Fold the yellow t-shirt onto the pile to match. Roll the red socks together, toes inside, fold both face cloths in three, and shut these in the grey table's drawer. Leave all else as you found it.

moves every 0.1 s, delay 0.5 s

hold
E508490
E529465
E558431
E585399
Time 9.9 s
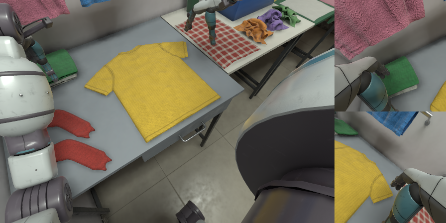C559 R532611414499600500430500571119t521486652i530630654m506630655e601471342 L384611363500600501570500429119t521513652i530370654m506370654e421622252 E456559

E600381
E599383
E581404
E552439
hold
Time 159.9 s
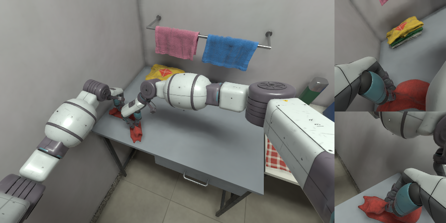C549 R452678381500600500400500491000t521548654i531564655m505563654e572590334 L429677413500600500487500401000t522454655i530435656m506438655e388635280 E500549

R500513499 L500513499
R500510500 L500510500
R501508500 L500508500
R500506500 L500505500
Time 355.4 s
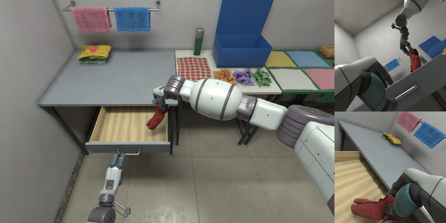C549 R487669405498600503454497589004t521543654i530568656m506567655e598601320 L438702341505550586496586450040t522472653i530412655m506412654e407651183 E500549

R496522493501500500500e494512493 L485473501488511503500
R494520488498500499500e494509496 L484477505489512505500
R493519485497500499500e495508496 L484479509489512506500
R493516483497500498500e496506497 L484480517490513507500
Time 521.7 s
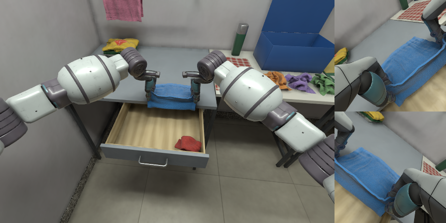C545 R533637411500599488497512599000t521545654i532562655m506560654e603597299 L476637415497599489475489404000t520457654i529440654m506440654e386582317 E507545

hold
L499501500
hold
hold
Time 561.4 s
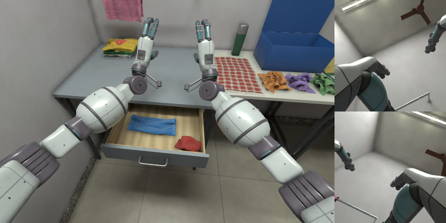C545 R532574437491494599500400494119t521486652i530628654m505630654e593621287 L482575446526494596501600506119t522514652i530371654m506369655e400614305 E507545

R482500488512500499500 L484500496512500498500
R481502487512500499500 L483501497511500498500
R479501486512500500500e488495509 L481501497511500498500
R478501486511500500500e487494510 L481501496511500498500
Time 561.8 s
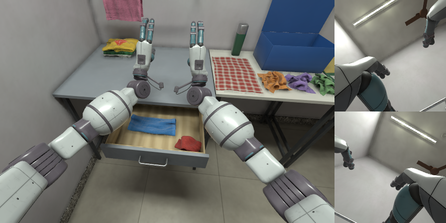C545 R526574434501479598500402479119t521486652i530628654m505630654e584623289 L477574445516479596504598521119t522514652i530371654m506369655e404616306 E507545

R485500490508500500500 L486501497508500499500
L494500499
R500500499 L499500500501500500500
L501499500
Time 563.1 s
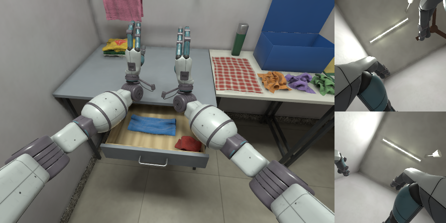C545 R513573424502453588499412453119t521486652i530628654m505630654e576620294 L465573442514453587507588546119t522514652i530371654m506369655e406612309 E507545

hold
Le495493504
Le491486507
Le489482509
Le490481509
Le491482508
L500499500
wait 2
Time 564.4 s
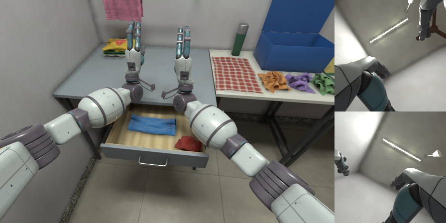C545 R513573424502453588499412453119t521486652i530628654m505630654e576620294 L465573442514453587507588546119t522514652i530371654m506369655e401603314 E507545

Re510487508
R501499501e515480512
Re516477513
Re515476514
Re514476513
Re512475513
R501499500500500500500e510476512
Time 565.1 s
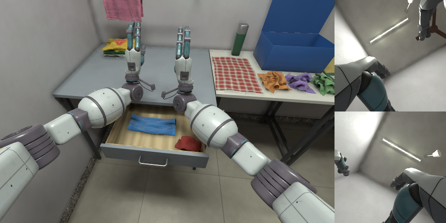C545 R513573424502453588499412453119t521486652i530628654m505630654e578618295 L465573442514453587507588546119t522514652i530371654m506369655e401603314 E507545

Re506484508
hold
hold
hold
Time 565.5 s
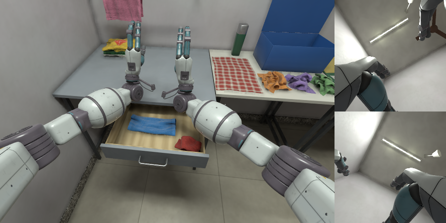C545 R513573424502453588499412453119t521486652i530628654m505630654e583609301 L465573442514453587507588546119t522514652i530371654m506369655e401603314 E507545

hold
hold
hold
hold
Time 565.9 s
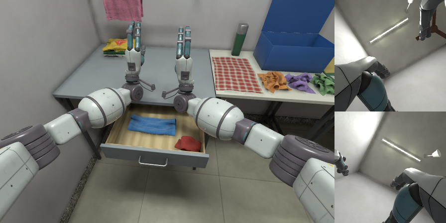C545 R513573424502453588499412453119t521486652i530628654m505630654e586603304 L465573442514453587507588546119t522514652i530371654m506369655e401603314 E507545

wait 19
B501500500
B507500502
B517501506
B528502510
B538503513
L499504504 B547503515
B555503518
R500501501 B561504521
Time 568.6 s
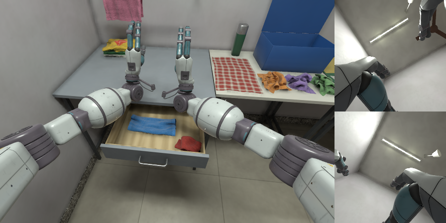C545 R513573424502453588499412453119t521486652i530628654m505630654e586603305 L465573442514453587507588546119t522514652i530371654m506369655e401603314 E507545

B566504523
B571505524
B574505525
B575506525
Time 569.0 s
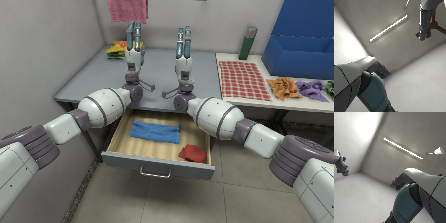C545 R513573424502453588499412453119t521486652i530628654m505630654e586603304 L465573442514453587507588546119t522514652i530371654m506369655e401603314 E507545

B574505525
B572505524
B568505523
B563504522
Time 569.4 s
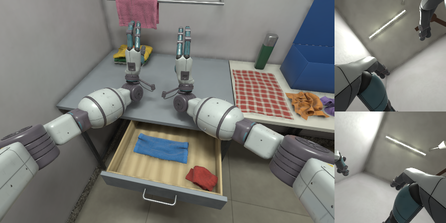C545 R513573424502453588499412453119t521486652i530628654m505630654e586603304 L465573442514453587507588546119t522514652i530371654m506369655e401603314 E507545

B556504520
B549503517
B541503513
B532502510
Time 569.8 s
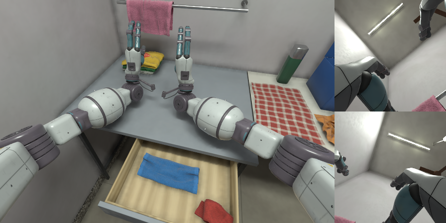C545 R513573424502453588499412453119t521486652i530628654m505630654e586603304 L465573442514453587507588546119t522514652i530371654m506369655e401603313 E507545

B521501507
B510500504
hold
hold
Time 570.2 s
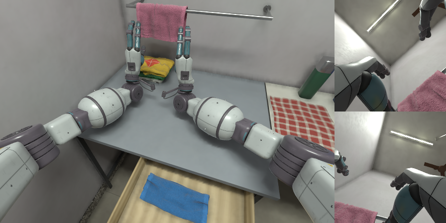C545 R513573424502453588499412453119t521486652i530628654m505630654e586603303 L465573442514453587507588546119t522514652i530371654m506369655e401603313 E507545

hold
hold
hold
hold
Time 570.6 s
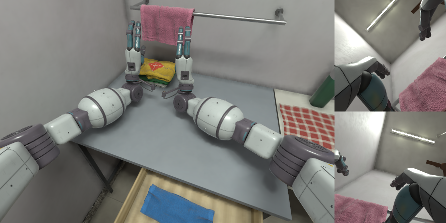C545 R513573424502453588499412453119t521486652i530628654m505630654e586603303 L465574441514453587507588546119t522514652i530371654m506369655e401603313 E507545

hold
hold
hold
hold
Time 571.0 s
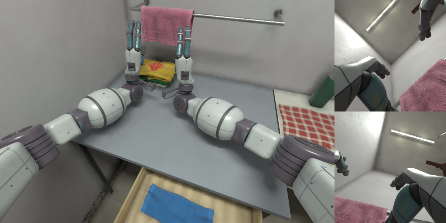C545 R513573424502453588499412453119t521486652i530628654m505630654e586603304 L465573442514453587507588546119t522514652i530371654m506369655e401603314 E507545

E500492
E502468
E504435
E505406
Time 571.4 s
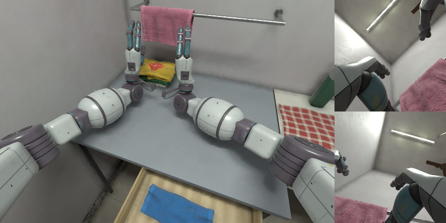C545 R513573424502453588499412453119t521486652i530628654m505630654e586603304 L465573442514453587507588546119t522514652i530371654m506369655e401603314 E507545

E506394
E505406
E504437
hold
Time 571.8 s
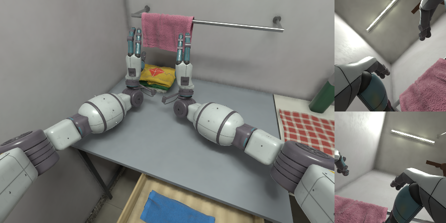C542 R514574424502453588499412453119t521486652i530628654m505630654e586604303 L466574441514453587508588546119t522514652i530371654m506369655e401604314 E507541

hold
hold
hold
hold
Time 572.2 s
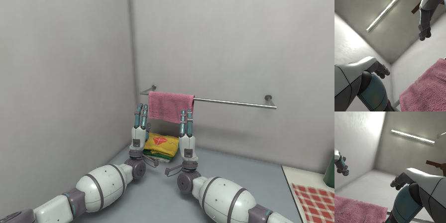C519 R519582422504453588498412453119t521486652i530628654m505630654e588612300 L472582441517453587509588546119t522514652i530371654m506369655e404612315 E508519

hold
hold
hold
hold
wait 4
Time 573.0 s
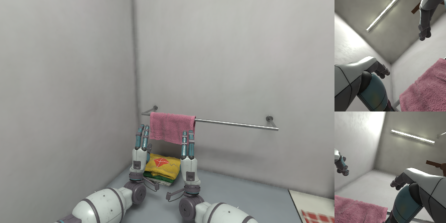C515 R520584422505453588498412453119t521486652i530628654m505630654e589614299 L473584442517453587509588546119t522514652i530371654m506369655e404614316 E509514

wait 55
R500502501 L500501501
R500503502 L500503502
R499504503 L501504503
R499504503 L501503503
R499505503 L501503503
R500505504 L500503504500499500500
R500504505 L501504504
R501504506 L502503505
R501505506500499500500 L502504506
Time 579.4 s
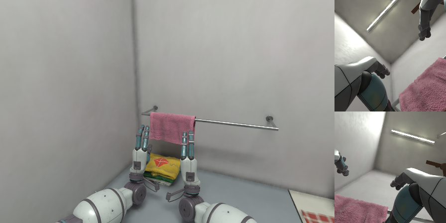C515 R520585423505453588498412453119t521486652i530628654m505630654e588614300 L474585442517453587509588546119t522514652i530371654m506369655e405614316 E509514

R501505506 L502503507
R501504507 L502503508
R502502508 L503502508
R504502509 L504501509
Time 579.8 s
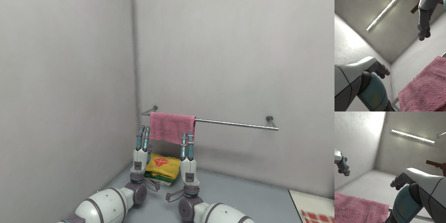C515 R520587425505453588497412453119t521486652i530628654m505630654e586614300 L474586444517453587509588546119t522514652i530371654m506369655e407614317 E509514

R505501510 L504500509
R504501510 L504500510
R504500510 L504500509
R504500510501500500500 L504500509501500500500
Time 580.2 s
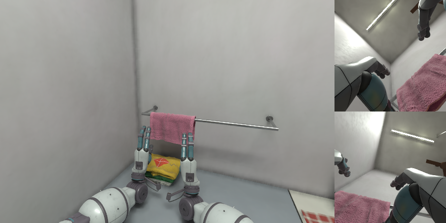C515 R520588427504453588498412453119t521486652i530628654m505630654e583614301 L475588447517453587509588546119t522514652i530371654m506369655e411614318 E509514

R505499510 L504499509
R504499509501500500500 L505498508501500500500
R504498507501500500500e493493507 L503498507501499500500
R503497506502500500500 L503498506502499499500
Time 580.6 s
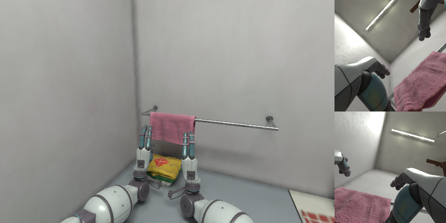C515 R522589431504453588498412453119t521486652i530628654m505630654e580613303 L476588451517453587509588546119t522514652i530371654m506369655e416613321 E509514

R503496506502500500500 L502497505502500499500
R502498505502501500500 L502496505
R501496504 L501496504501500500500
R501496503501500500500 L501497504502500500500
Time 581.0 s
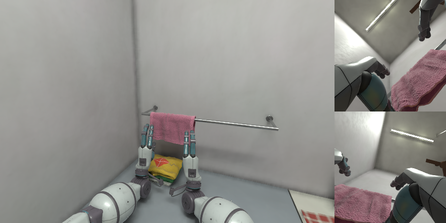C515 R524589435504451587498413452119t521486652i530628654m505630654e576612305 L478587454517451586509587548119t522514652i530371654m506369655e422611323 E509514

R502496503501500500500 L501497503
R502497503501500500500 L503496503
R501497503501500500500 L501497502501499499500
L500498501
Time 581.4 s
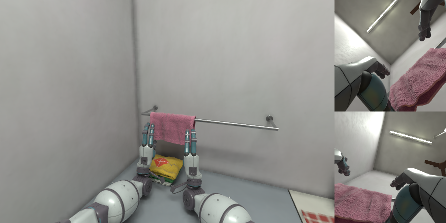C515 R525587437504449586497414449119t521486652i530628654m505630654e573609307 L479586456516449585509586550119t522514652i530371654m506369655e428609325 E509514

L500499500500500500500
hold
hold
hold
